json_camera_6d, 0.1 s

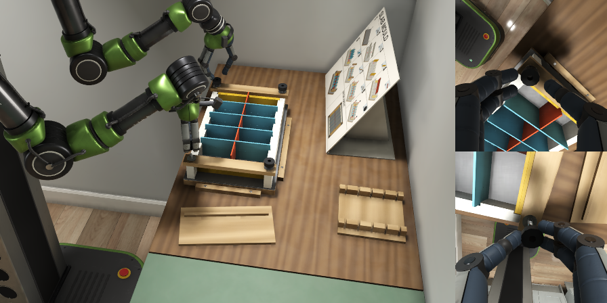R -96 -22 1333, 2 81 59, 17 58 -79, 18, tips 0 -18 145, 12 17 147, -12 17 146. L -31 -244 1600, -5 78 62, 89 -25 38, 32, tips 0 25 146, 12 -24 146, -12 -24 146. Base. Camera 1833, 0 -76 -64
{"right": {"position": [-0.096, -0.022, 1.333], "rotation": [0.985, -0.116, 0.130, 0.173, 0.582, -0.795], "gripper": 0.018, "thumb": [0.000, -0.018, 0.145], "index": [0.012, 0.017, 0.147], "middle": [-0.012, 0.017, 0.146]}, "left": {"position": [-0.031, -0.244, 1.600], "rotation": [-0.450, -0.577, 0.682, 0.891, -0.246, 0.380], "gripper": 0.032, "thumb": [0.000, 0.025, 0.146], "index": [0.012, -0.024, 0.146], "middle": [-0.012, -0.024, 0.146]}, "base": [0.000, 0.000, 0.000]}

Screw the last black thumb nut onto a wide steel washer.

{"right": {"position": [-0.095, -0.020, 1.335], "rotation": [0.985, -0.117, 0.127, 0.172, 0.584, -0.793], "gripper": 0.004, "thumb": [0.000, -0.009, 0.142], "index": [0.012, 0.008, 0.144], "middle": [-0.012, 0.009, 0.144]}, "left": {"position": [-0.031, -0.244, 1.601], "rotation": [-0.450, -0.577, 0.682, 0.891, -0.247, 0.380], "gripper": 0.033, "thumb": [0.000, 0.024, 0.146], "index": [0.012, -0.024, 0.146], "middle": [-0.012, -0.024, 0.146]}, "base": [0.000, 0.000, 0.000]}
